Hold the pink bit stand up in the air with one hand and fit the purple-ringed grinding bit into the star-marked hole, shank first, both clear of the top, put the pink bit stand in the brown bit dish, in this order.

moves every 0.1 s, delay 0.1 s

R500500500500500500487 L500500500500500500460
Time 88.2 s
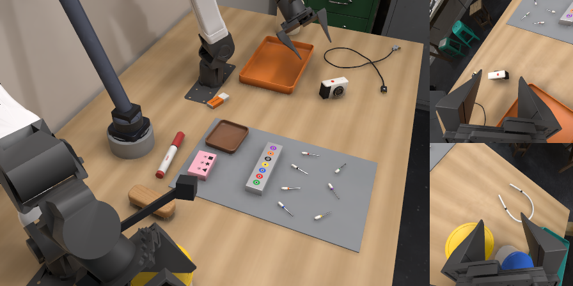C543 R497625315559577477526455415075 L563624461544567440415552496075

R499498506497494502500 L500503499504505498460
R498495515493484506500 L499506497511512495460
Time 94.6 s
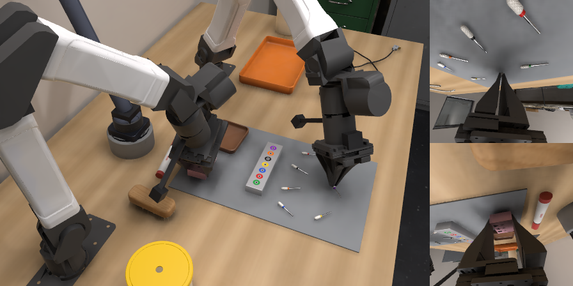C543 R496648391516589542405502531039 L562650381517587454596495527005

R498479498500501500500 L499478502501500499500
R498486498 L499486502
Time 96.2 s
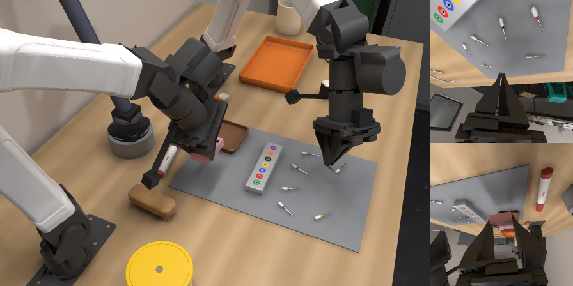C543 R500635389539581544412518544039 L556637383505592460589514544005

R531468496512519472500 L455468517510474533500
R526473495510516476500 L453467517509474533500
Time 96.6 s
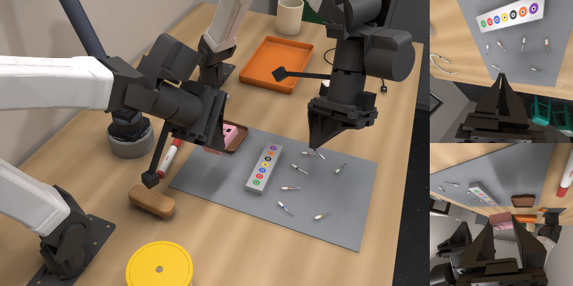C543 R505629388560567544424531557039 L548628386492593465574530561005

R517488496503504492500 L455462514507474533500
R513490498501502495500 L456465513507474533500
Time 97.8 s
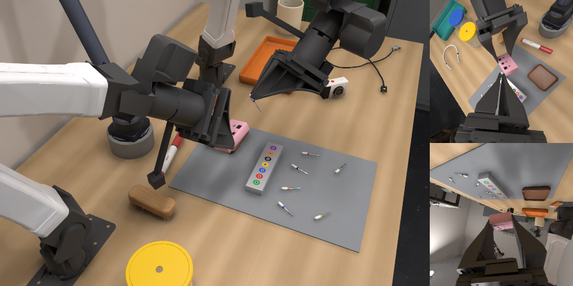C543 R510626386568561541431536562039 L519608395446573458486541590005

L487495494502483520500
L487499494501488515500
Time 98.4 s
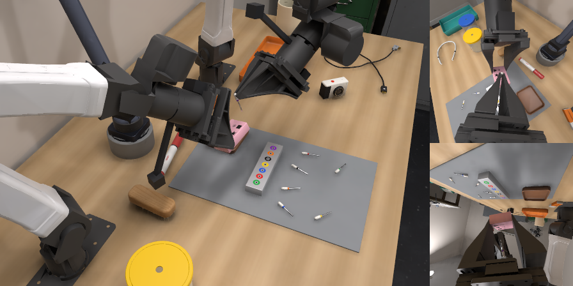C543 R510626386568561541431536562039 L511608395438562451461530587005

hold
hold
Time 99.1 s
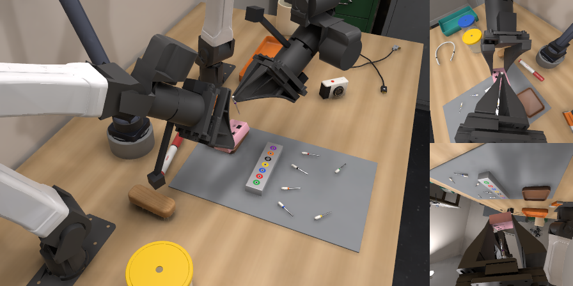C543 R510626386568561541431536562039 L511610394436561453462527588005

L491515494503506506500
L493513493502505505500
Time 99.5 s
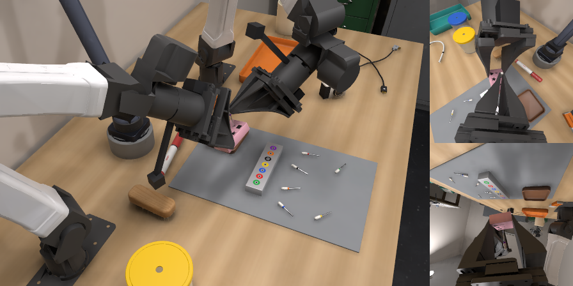C543 R510626386568561541431536562039 L508614392431560459465521591005

L500507495498500501500
L499506495499499501500
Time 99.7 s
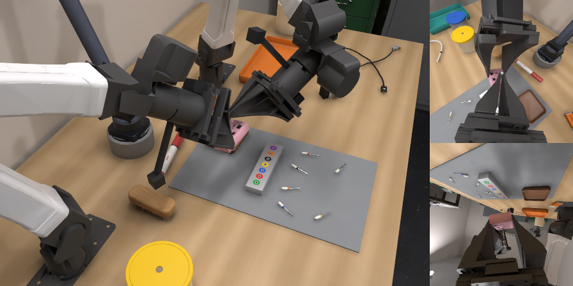C543 R510626386568561541431536562039 L508616392430559459465521591005

L500506496500499501500
R504495502
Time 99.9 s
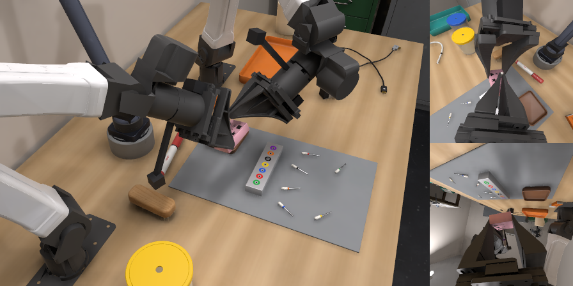C543 R510626386568561541430536562039 L508616392430558459465521591005

hold
hold
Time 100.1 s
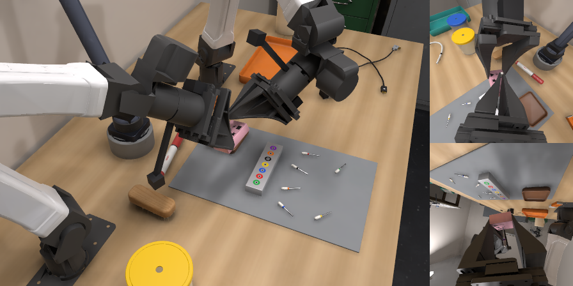C543 R510627385568561541430536562039 L508616391429557459464521591005

hold
L500505498501500499500
L498506498
L497506498
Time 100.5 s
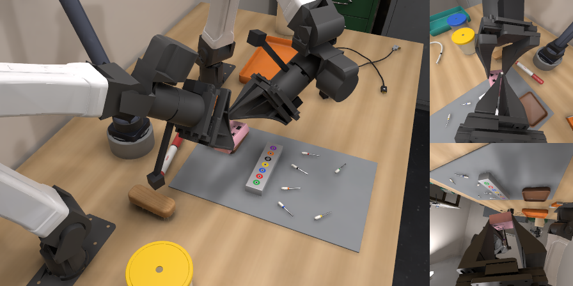C543 R510627385568561541430536562039 L508616391429557459464521591005

L498507498502501499500
L500505497
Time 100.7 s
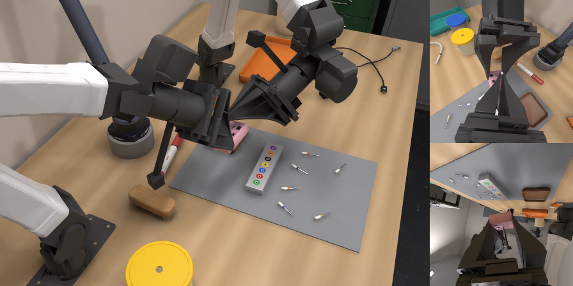C543 R510627385568561541430536562039 L507617391429557459464521591005

L502504497501500498500
L501503499
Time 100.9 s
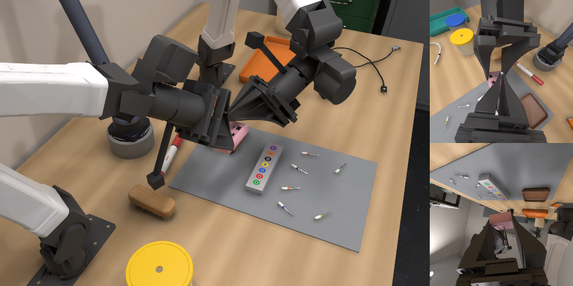C543 R509627385568561540430536562039 L507617391428557460465520591005

L500503500501500498500
L500503499
L501503498
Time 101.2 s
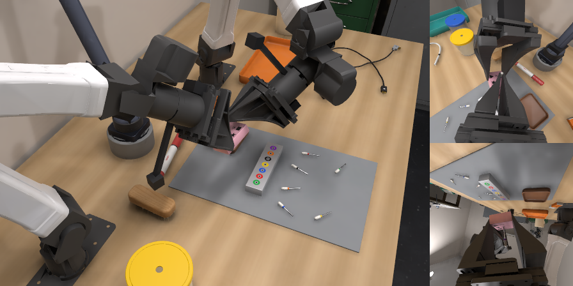C543 R509627385568561540430536562039 L507617390428557460465520591005

L501503498
L500503499
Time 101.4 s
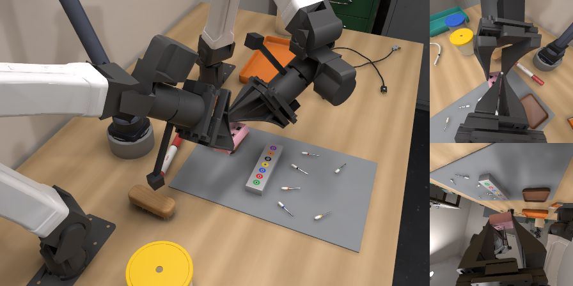C543 R509627385568561540430536562039 L506617390428557460465520592005

L500503499501501499500
L500504498
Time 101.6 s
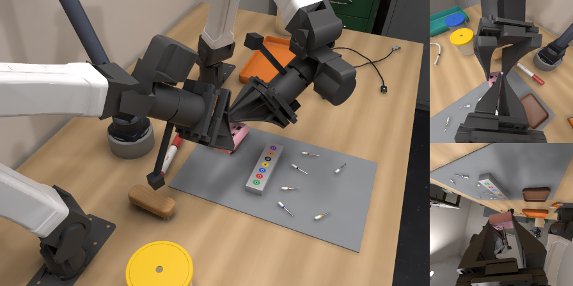C543 R510627385568561540430536562039 L506617390428557460465521592005

hold
L499505499
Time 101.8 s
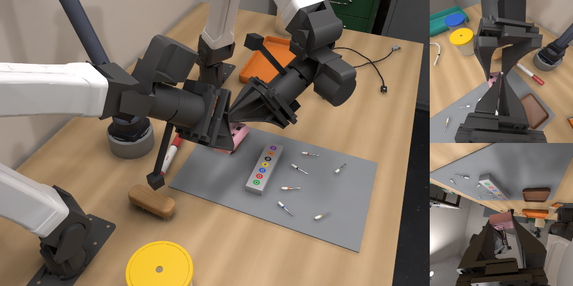C543 R509627385568562540430536562039 L506617390428557461466520592005

hold
hold
hold
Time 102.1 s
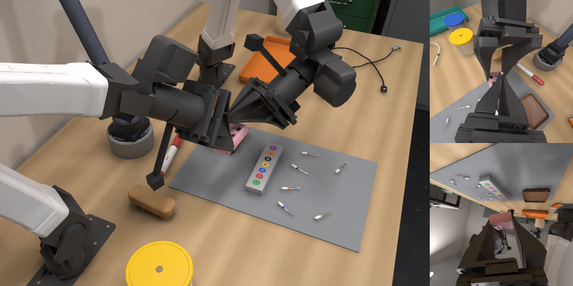C543 R509627385567562540430536562039 L506617390428557461466520592005

L500504500501500499500
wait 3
L501505500
L502505500502500500500
L503506500502499500500
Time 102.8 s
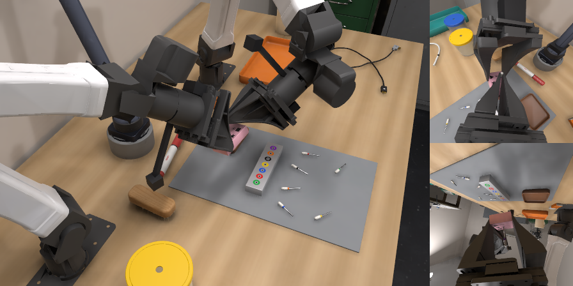C543 R509627385567562540430536562039 L506617390428557461466520592005

L504505500
L504504500501499498500
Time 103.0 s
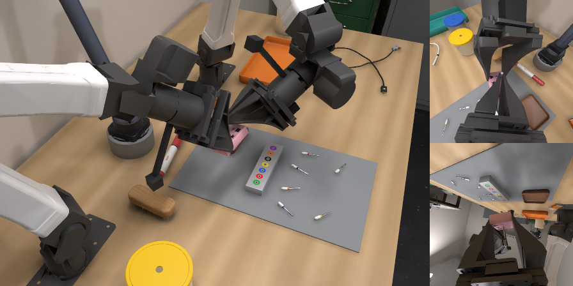C543 R509627385567562540430536562039 L506618390428557460465520592005

L503503501
L502503502
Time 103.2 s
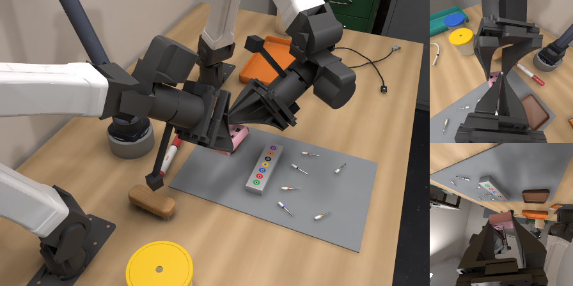C543 R509627385567562540430536562039 L507618390428557460465520592005

L503502501
L503501501500499498500
L503501502
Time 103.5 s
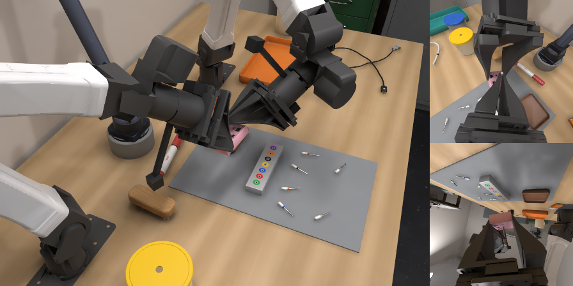C543 R509627385567562540430536562039 L507618390428557460465520592005

L503502503
hold
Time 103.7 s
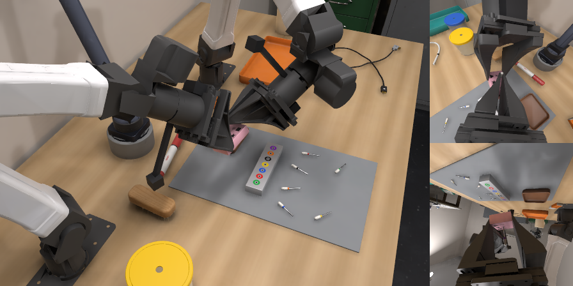C543 R509627385568562540430536562039 L507617390428557460464520591005

L502504502
hold
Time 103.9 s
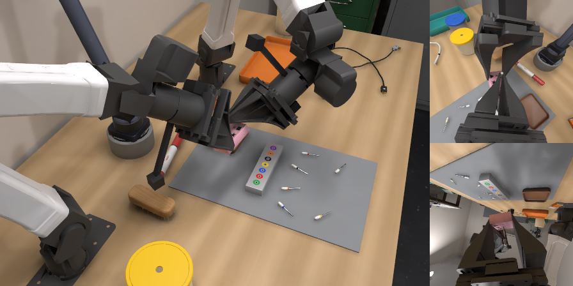C543 R510627385568561540430536562039 L507617390428556459464520591005

L501504501502500498500
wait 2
L501508500503500498500
L501511498504500497500
L502512498506499494500
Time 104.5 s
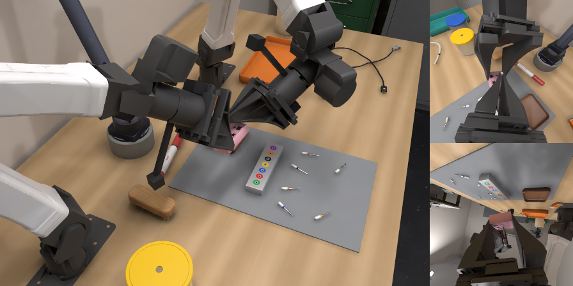C543 R510627385568561540430536562039 L507617390428556459464520591005

L503513499507498491500
L504512500508498489500
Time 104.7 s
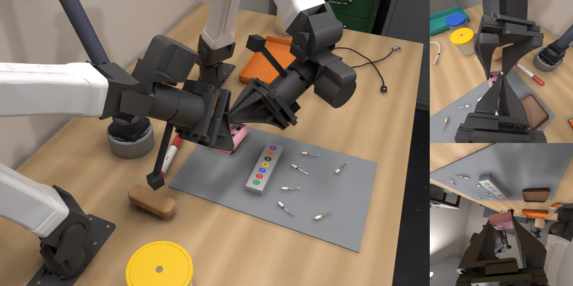C543 R509627385567562540430536562039 L507618390428557460464519591005

L504512500508497487500
L505512500508497487500
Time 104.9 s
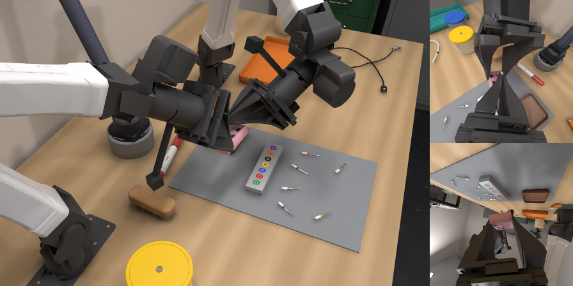C543 R509627385567562540430536562039 L506618390430560461464518592005

L505512499508497487500
L504511499508497488500
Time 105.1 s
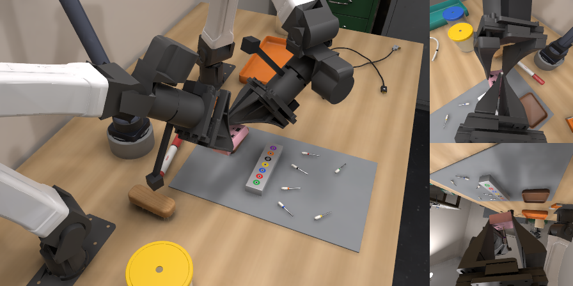C543 R509627385567562540430536562039 L506618390433563461464518592005

L503509500507498489500
L505510500506498491500
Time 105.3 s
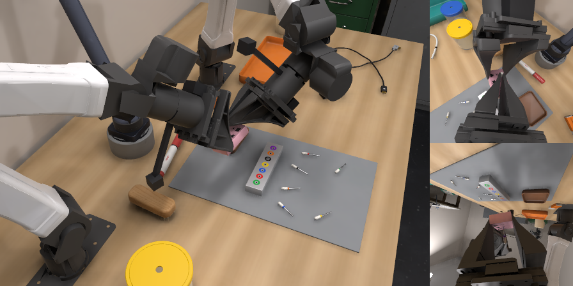C543 R509627385567562540430536562039 L506619389436567462464517592005

L505510501505498495500
L506509501
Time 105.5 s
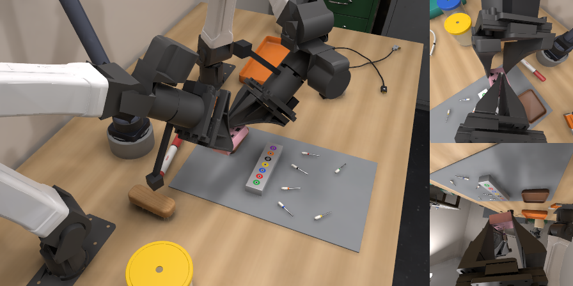C543 R509627385567562540430536562039 L506620389438570463464517592005

L505509501504498497500
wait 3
R504495503502500497500 L503505501502499498500
R502497502501500498500 L502502500501500499513
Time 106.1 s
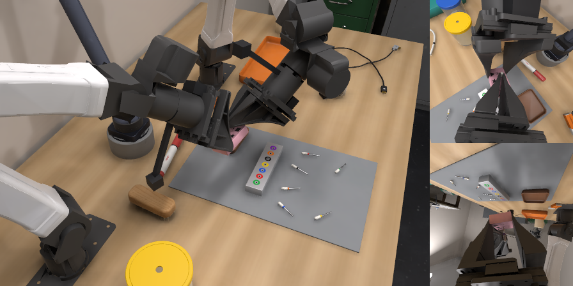C543 R509627385567562540430536562039 L507620389438570463464516592005

R501497502501500499500 L502501500
hold
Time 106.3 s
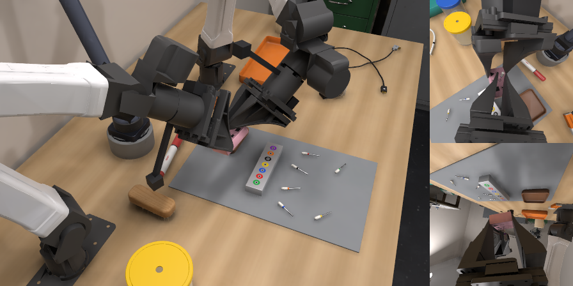C543 R509627385567562540430536562039 L507620389439570463464516592018

hold
L501501502
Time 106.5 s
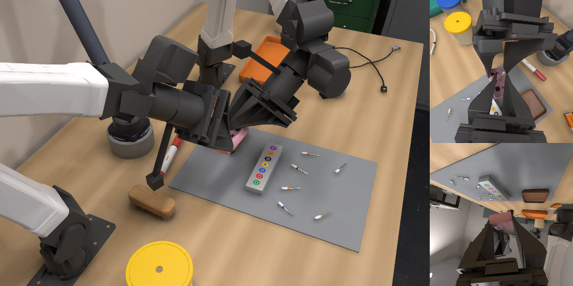C543 R509627385567562540430536562039 L507620389439570463464517592018

L501501508503502499500
L503499515504503498500
L506494518505503498500
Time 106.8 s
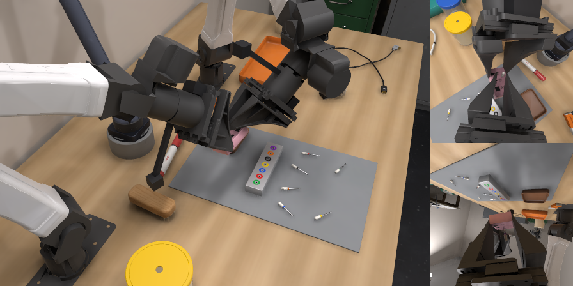C543 R509627385567562540430536562039 L507620389439570464464516592018

R501499503501500500500 L510488518504503499500
R496504512502498506500 L513481513501501500500
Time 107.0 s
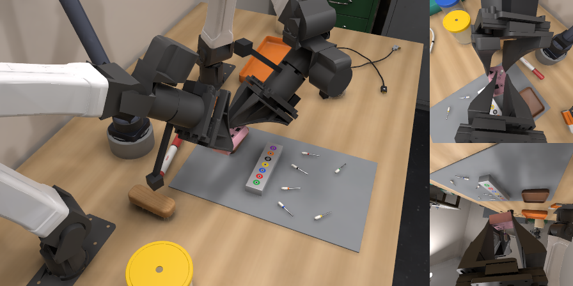C543 R509627385567562540430536562039 L508619391439571465465515592018

R491510523503495514500 L516476510499498501512
R491512538505493520500 L523473511497492499500
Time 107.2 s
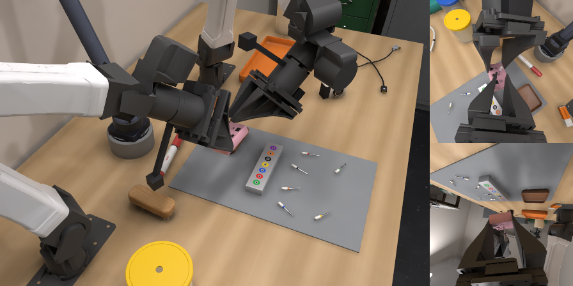C543 R509627386567563541429535561039 L510617392439571465465515592018

R492512549506491524500 L531470515495485497500
R495513556506491525500 L538473522493481495500
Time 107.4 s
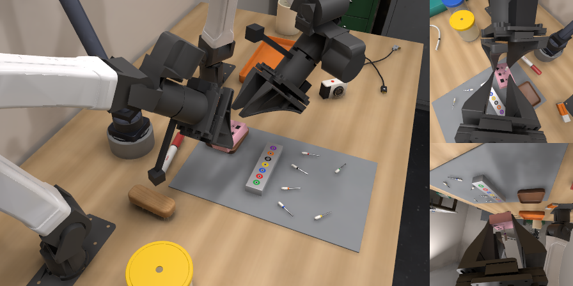C543 R509629390561567543426530560039 L514614393441571463462516591030

R497516559506491524500 L543481527492479494500
R498524555505492521500 L547493530493479494500
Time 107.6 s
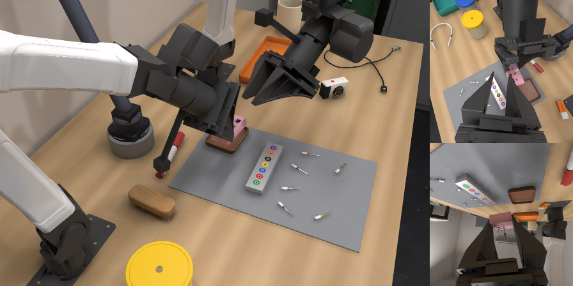C543 R509630398552572547420520557039 L519609396447572455455521587030

R497530548504493518500 L549501532492480493500
R496530536502495513500 L546507532492483494500
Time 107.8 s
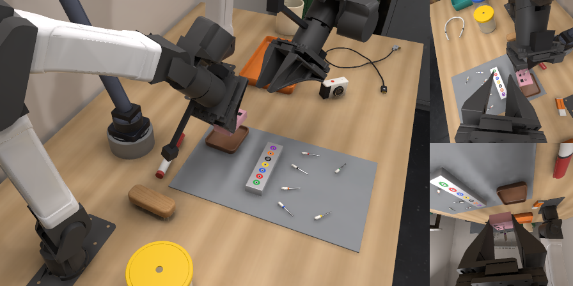C543 R510634408540576551416509553039 L528607402456572446443525578030

R497523524501497509500 L541510532493486496500
R500513516 L532510525495490499500
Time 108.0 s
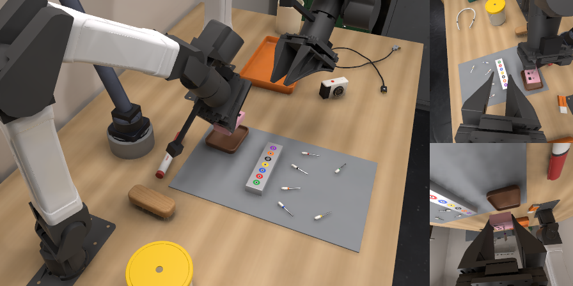C543 R509640413533580551414503551039 L535609408464571440436528571030

L523507518496494501500
L513504510
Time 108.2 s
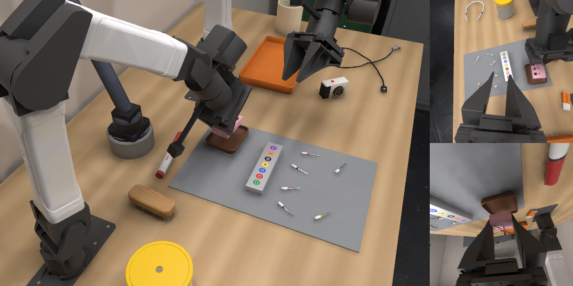C543 R509642414530581551413501550039 L541611412469571437431529567030

hold
hold
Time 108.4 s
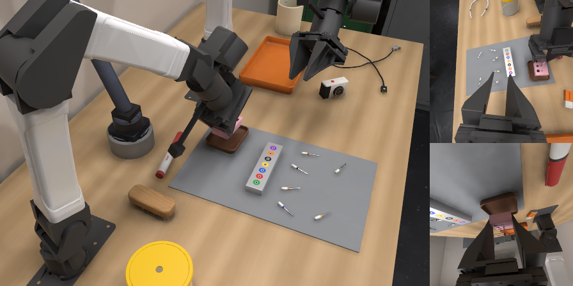C543 R509642414530581551413501550039 L543611413469570436430529565030

hold
hold
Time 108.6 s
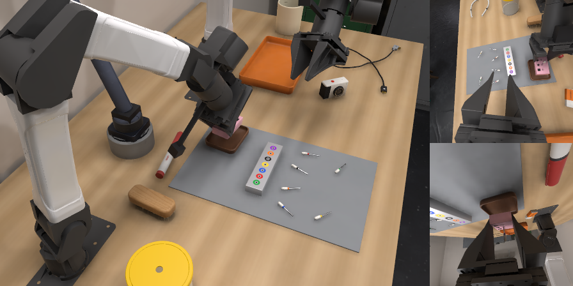C543 R509642415530581551413501550039 L544612414469570435430529565030

R504500507502496498500 L499499499499501501500
R506504508501494497500
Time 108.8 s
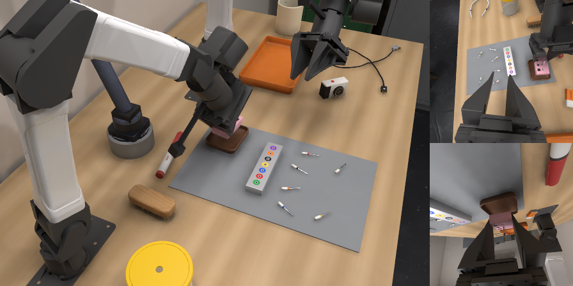C543 R509642415530581551413500550039 L543612414469570435430530565030

R506511507500492497500
R504516506499492497500
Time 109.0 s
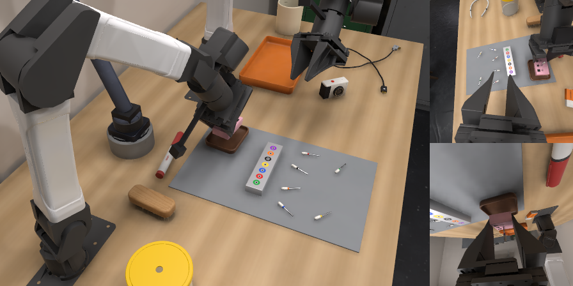C543 R509644415529581551412501548039 L544612414469570436430529565030

R503516505499494498500
R501515504
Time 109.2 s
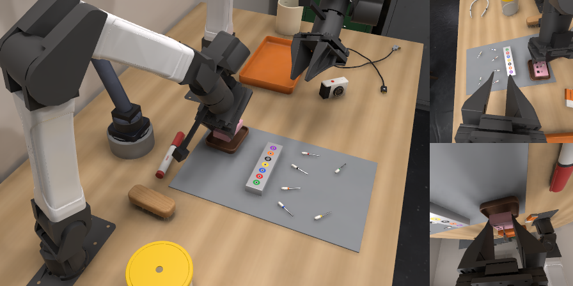C543 R510646415528582551411502546039 L543612414469570436430529565030

R501511504
R501508504
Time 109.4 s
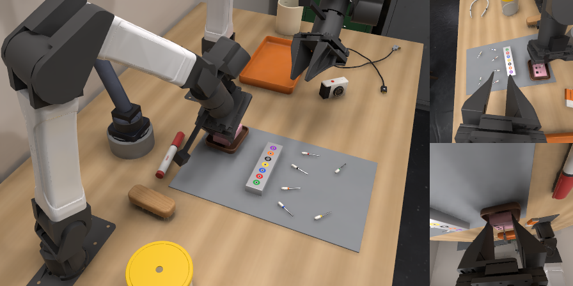C543 R509649415527582550410502544039 L543612414469570436430529565030

R502506504502498499500
R502505504
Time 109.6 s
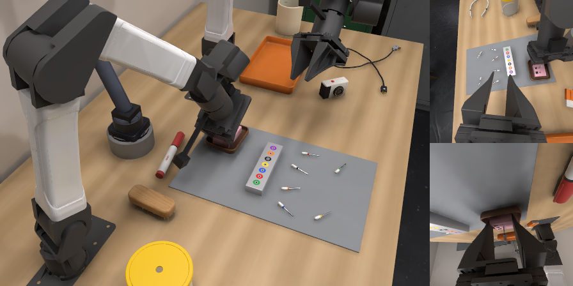C543 R509650415527582550410503544039 L544612414469570436430529565030

R501504503501499500500
hold
